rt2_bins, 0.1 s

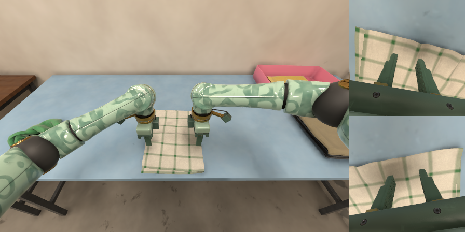R 514 -96 68, -1 -2 -100, -100 0 1, 43. L 510 100 65, -1 1 -100, 100 -1 -1, 33. Base. Head 0 45. Camera 161 0 544, 71 0 -71, 0 -100 0

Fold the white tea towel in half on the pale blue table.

0 128 128 128 128 128 128 155 119 127 122 128 128 128 185 128 128 128 128 128
